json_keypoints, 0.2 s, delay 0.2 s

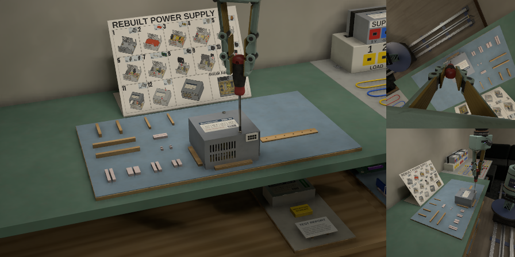R 901 -91 286, -1 0 -100, 95 -31 -1, 30. Base. Camera 914 1264 816, 7 -89 -46, -100 -6 -3
{"arm": {"points": [902.4, -91.7, 405.8, 876.9, -83.6, 286.1, 925.0, -99.0, 285.5]}, "base": [0.0, 0.0, 0.000]}

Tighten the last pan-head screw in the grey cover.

{"arm": {"points": [901.7, -94.4, 402.7, 890.8, -76.0, 282.9, 913.4, -110.4, 282.6]}}
